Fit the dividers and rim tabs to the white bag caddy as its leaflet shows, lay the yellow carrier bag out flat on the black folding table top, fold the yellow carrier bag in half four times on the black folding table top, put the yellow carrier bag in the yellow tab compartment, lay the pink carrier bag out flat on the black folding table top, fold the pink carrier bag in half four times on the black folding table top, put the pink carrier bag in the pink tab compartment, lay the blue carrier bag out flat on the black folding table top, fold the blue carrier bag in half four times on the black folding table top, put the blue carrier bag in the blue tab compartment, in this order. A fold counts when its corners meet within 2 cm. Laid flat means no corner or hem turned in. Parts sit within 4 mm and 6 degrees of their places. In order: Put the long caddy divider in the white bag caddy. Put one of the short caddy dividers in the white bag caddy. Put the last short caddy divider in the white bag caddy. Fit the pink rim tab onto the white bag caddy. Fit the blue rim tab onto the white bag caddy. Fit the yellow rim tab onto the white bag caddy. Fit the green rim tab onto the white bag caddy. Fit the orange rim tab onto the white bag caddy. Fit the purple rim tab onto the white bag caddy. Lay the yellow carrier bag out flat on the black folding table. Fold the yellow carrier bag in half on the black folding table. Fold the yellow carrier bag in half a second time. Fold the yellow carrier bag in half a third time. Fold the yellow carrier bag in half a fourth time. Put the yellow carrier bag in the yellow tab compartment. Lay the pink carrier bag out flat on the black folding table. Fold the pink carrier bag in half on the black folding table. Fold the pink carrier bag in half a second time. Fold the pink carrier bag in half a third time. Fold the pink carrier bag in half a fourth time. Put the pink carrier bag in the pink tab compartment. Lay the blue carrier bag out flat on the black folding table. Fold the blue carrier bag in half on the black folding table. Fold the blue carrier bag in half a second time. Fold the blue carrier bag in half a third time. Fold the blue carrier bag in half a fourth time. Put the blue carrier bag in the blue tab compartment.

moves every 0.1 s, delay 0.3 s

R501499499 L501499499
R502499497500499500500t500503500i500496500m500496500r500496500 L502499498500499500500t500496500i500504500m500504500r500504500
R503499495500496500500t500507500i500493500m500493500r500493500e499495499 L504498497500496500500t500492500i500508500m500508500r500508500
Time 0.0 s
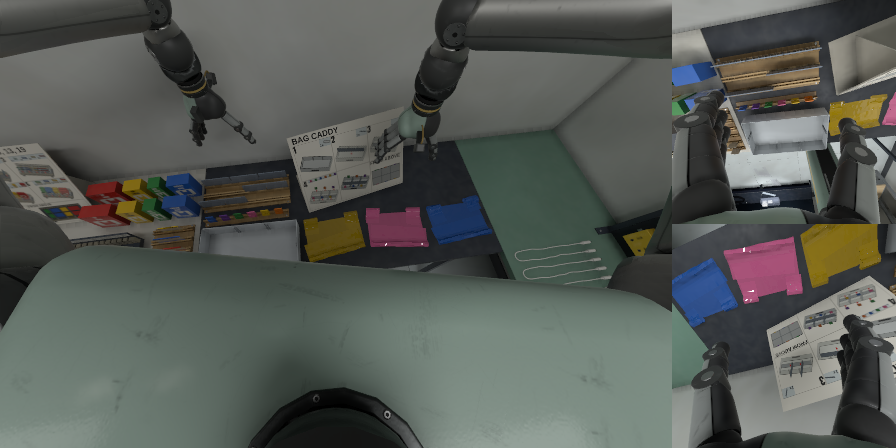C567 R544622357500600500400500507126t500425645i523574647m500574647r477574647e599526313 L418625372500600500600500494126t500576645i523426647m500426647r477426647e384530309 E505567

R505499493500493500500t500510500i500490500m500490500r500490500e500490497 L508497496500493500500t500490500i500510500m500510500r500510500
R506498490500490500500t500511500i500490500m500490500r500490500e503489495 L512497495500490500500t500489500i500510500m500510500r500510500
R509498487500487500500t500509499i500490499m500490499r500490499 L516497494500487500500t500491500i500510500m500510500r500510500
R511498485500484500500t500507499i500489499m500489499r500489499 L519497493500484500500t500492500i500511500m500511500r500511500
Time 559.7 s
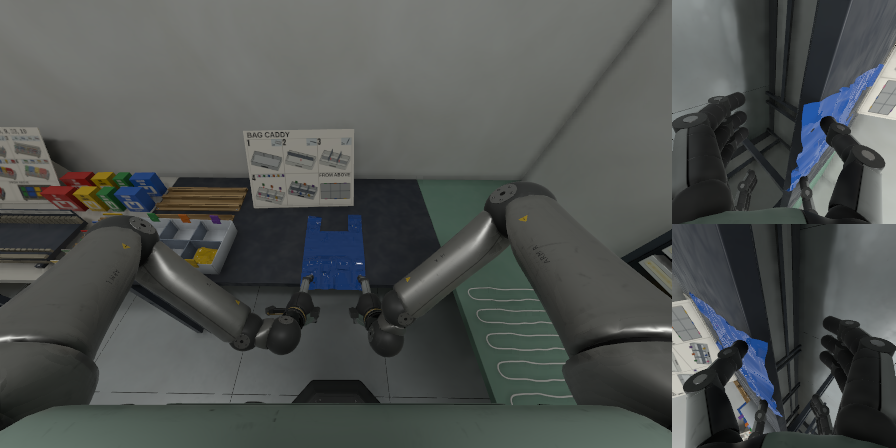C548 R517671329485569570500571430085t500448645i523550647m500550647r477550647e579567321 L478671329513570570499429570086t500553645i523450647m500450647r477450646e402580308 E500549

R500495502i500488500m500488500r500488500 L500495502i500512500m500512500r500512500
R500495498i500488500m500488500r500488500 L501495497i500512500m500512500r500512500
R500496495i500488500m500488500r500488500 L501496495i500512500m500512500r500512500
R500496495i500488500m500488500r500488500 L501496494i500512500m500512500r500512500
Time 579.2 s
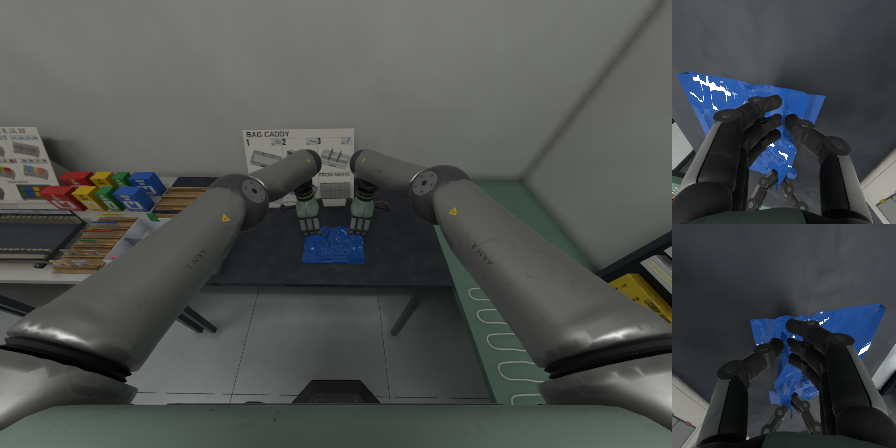C548 R515659385487598484501484401000t500491644i523511647m500508646r477510647e542561322 L478659384514598484499516599000t500509644i523489647m500492646r477490647e457565320 E500549

R501498499 L500498500
R501499499 L501498499e499499500
Le497498500
hold
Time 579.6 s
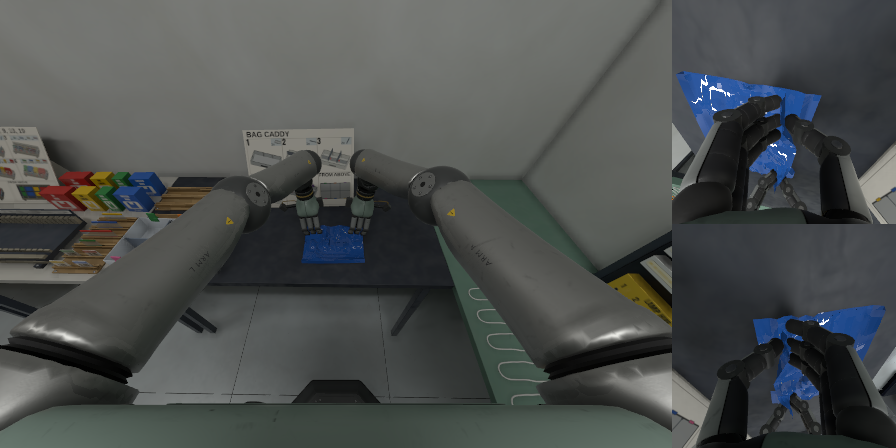C548 R515659386486598485501485401000t500491644i523511647m500508646r477510647e541562322 L477659386514598485499515599000t500509644i523489647m500492646r477490647e457566319 E500549

L499499497
hold
hold
hold
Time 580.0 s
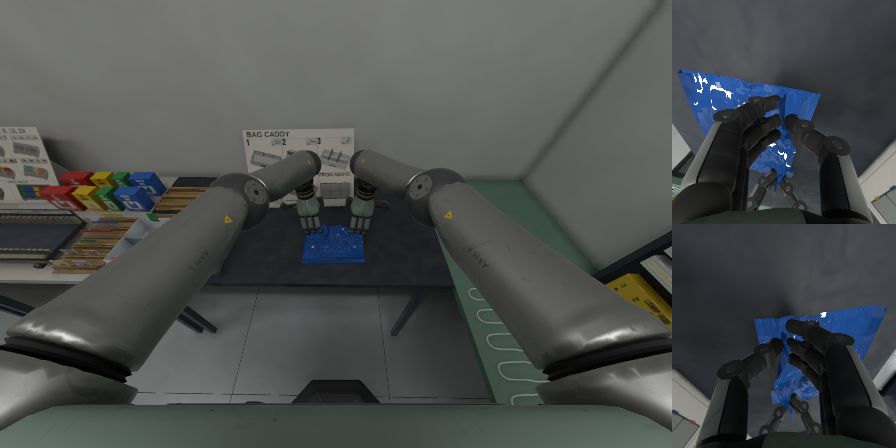C548 R515659386487598485501485401000t500491644i523511647m500508646r477510647e541562322 L478659386514598485499515599000t500509644i523489647m500492646r477490647e457564320 E500549

hold
hold
hold
hold
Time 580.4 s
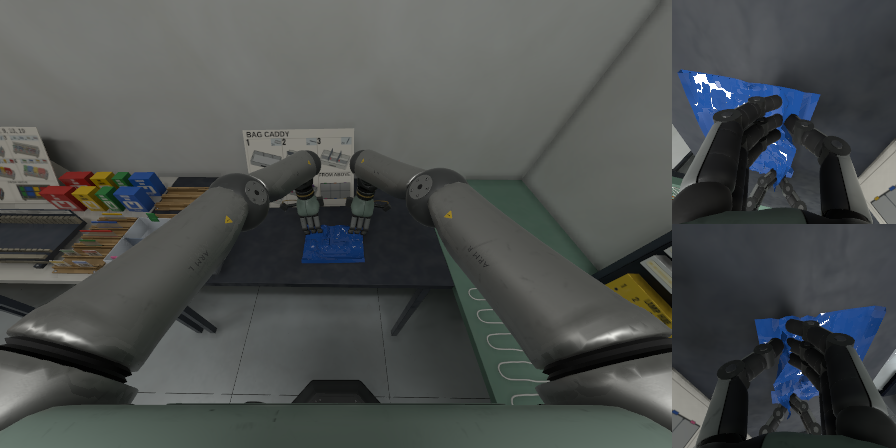C548 R515659386487598485501485401000t500491644i523511647m500508646r477510647e541562322 L478659387514598485499515599000t500509644i523489647m500492646r477490647e457564320 E500549

hold
hold
hold
R500499498501500501500t500496501i500501500m500504501r500502500 L499499497501500500500t500504501m500496501r500498500
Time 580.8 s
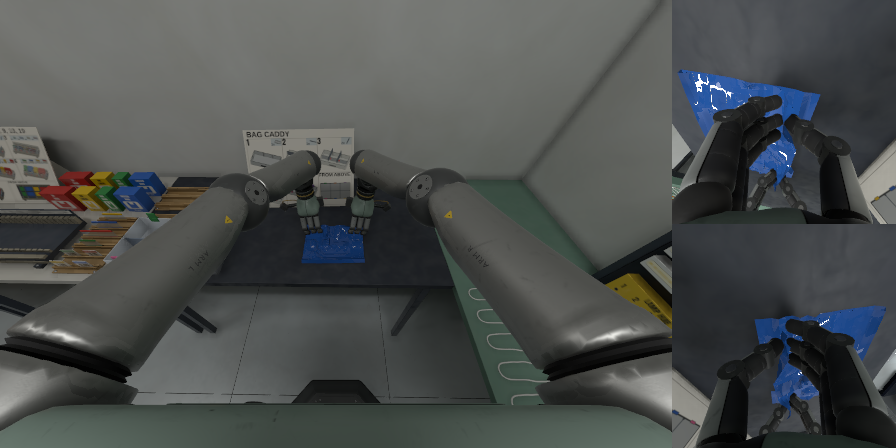C548 R515659386487598485501485401000t500491644i523511647m500508646r477510647e541562322 L478659387514598485499515599000t500509644i523489647m500492646r477490647e457564320 E500549

R500499499t500491501i500504500m500509501r500505500 L499499498t500509501i500496500m500491501r500494500e496497501
R501498499501500500500t500487500i500508500m500513500r500509500 L499498500501500500500t500514501i500493500m500487501r500491500e497497501
R500498500502500500500t500487500i500510500m500512500r500511500 L499498501502500500500t500513500i500490500m500488500r500489500e501503499
R500498503504500500500t500488500i500511500m500511500r500512500 L499498504504500500500t500512500i500488500m500489500r500489500
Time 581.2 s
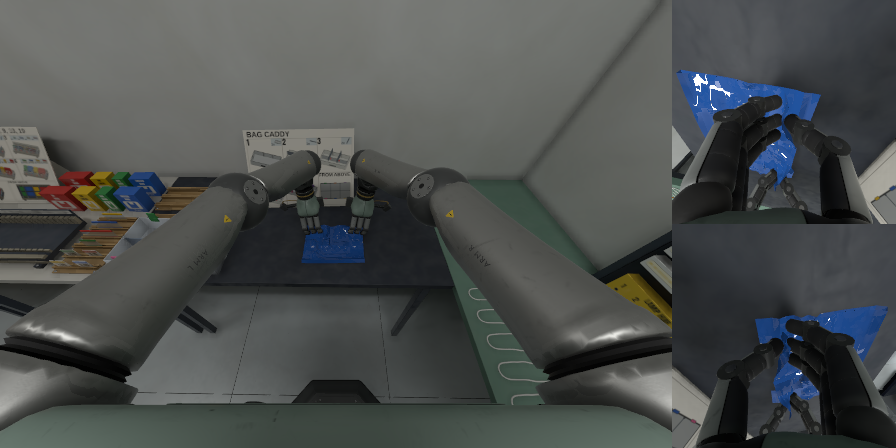C548 R515659387486598486501486401002t500490645i523511647m500509646r477511646e541562322 L478659387514598486499515599002t500510645i523489647m500491646r477490647e457564320 E500549

R501498506505500500500t500492500 L500498507505500500500r500492500
R501498506505501500500i500505500 L499497507505500500500i500495500
R501497505505501500500 L499496505505500500500
R501490503504500500500 L499490502504500500500
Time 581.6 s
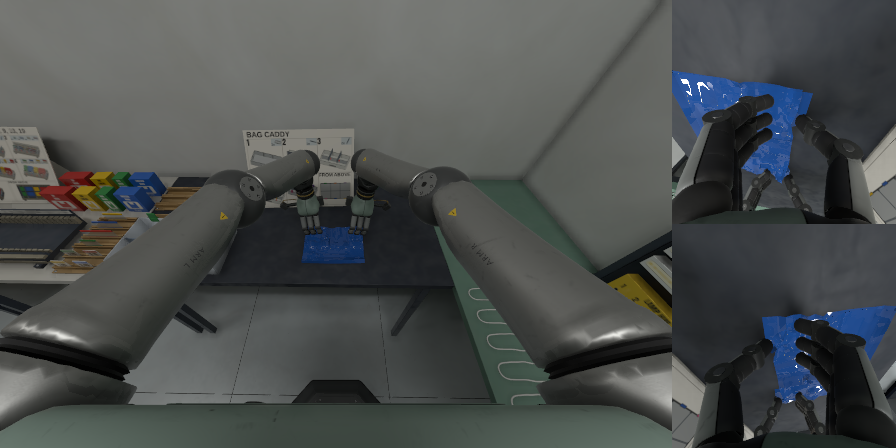C548 R515659389486598489501490401029t500476645i523522647m500523647r477522646e542562322 L478659389514598489499511599029t500524645i523478647m500477647r477478647e455563320 E500549

R501483500503500500500 L500483499503500500500
R501480498503500500500 L500480498503500500500
R501481496503500499500 L499481496503500500500
R501489493504500499500 L499489492504499501500
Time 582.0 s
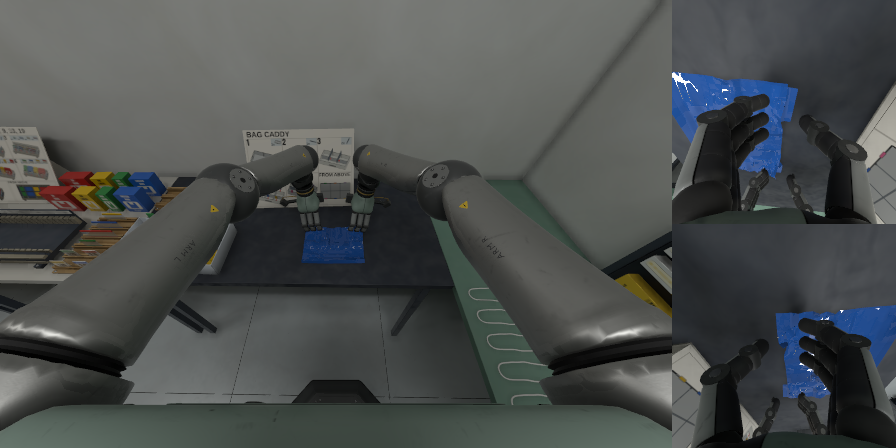C548 R515656392486599496501496400035t500473645i523525647m500525647r477526647e545559323 L478657392514599496499505600035t500527645i523475647m500475647r477475647e453561321 E500549

R499495489505500498500 L500495488506499501500
R497497483506500498500 L502497483506500502500e471494500
R496497477507500498500 L503496477507500502500
R495498470507500498500 L505497469507500502500
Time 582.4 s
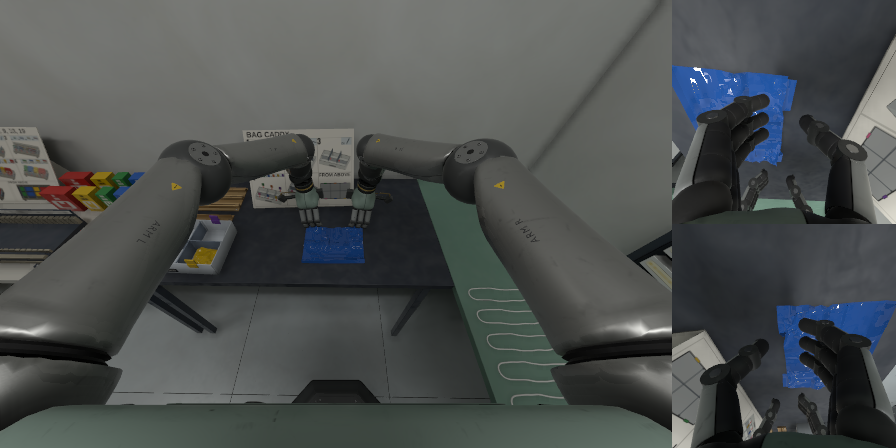C548 R515650391487599500501501400035t500473645i523525647m500525647r477526647e554551324 L477651392513599500499500600035t500527645i523475647m500475647r477475647e444551322 E500549

R493497466507500498500 L506497465507500502500
R492498460507500498500 L506498459507500502500
R493499461506500498500 L506499460506500502500
R496499475 L504500474
